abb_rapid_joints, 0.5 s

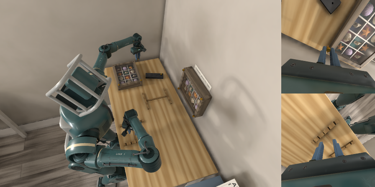R joints 106 16 -106 128 -85 72 38, 272 -20 122, 2 -1 -100, -95 31 -2, 31. L joints 79 85 -80 53 -89 88 -93, 345 707 122, 1 -1 -100, -88 -47 0, 14. Torso joints 349. Base. Camera 284 -539 1180, 4 62 -78, 100 -7 0
T_ROB_R: MoveAbsJ [106.1,15.6,-105.9,128.0,-85.4,72.4,37.9], vmax, fine, tool0;
T_ROB_R: g_MoveTo 30.6;
T_ROB_L: MoveAbsJ [78.6,84.7,-79.8,53.4,-89.3,88.3,-93.3], vmax, fine, tool0;
T_ROB_L: g_MoveTo 13.5;
Set_torso [349.2];
Set_base [0.0,0.0,0.0];

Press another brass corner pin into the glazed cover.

T_ROB_L: MoveAbsJ [75.5,87.0,-80.9,49.1,-86.5,85.6,-105.7], vmax, fine, tool0;
T_ROB_L: g_MoveTo 0.5;
Set_base [-0.1,0.1,0.0];
